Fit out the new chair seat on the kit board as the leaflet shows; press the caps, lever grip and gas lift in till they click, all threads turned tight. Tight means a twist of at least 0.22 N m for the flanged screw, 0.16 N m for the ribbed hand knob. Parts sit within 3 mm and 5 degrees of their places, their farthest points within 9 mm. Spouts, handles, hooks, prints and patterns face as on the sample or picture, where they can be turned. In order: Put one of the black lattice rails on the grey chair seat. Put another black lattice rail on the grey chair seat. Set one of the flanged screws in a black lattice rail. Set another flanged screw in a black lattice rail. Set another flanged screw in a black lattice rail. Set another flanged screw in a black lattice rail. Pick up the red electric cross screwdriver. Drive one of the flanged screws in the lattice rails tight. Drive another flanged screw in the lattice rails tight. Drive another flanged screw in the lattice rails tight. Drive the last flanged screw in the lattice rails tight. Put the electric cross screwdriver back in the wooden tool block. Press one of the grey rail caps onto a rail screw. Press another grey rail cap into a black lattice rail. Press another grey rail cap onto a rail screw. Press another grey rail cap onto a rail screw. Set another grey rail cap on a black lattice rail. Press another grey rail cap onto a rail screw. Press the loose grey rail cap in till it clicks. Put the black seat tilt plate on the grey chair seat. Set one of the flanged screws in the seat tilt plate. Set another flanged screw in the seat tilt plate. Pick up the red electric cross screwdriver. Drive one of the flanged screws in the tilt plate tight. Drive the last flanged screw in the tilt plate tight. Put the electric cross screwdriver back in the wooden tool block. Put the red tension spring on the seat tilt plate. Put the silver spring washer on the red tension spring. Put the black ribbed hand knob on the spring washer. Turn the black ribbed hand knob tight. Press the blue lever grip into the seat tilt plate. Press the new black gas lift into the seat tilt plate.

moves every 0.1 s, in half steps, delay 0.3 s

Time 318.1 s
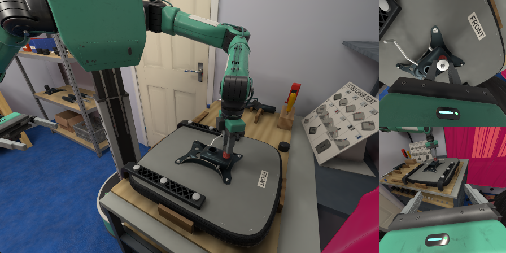C530 R383570369596525492491501400110e278537449 L532590373500600500516500401029e552511462

L499498502500500500531
hold
hold
hold
L499494502
L501484503e503488499
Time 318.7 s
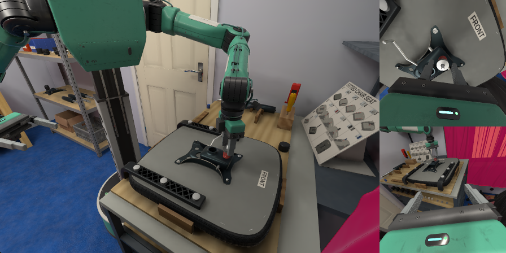C530 R383570369596525492491501400110e278537449 L532590374500600500516500401057e552511462

L506474506e506480502
L519470512
L540478523
L566494535
L585510545
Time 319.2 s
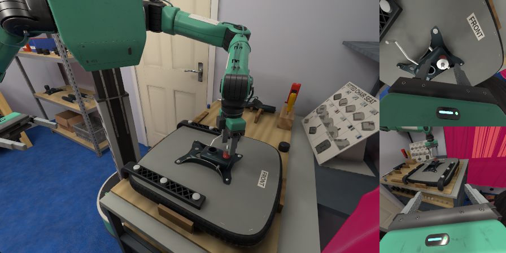C530 R383570369596525492491501400110e278537449 L533588374500600500516500401060e552509462

L594520550
L597522552e513496546
L597520552
L597518549
L594520553
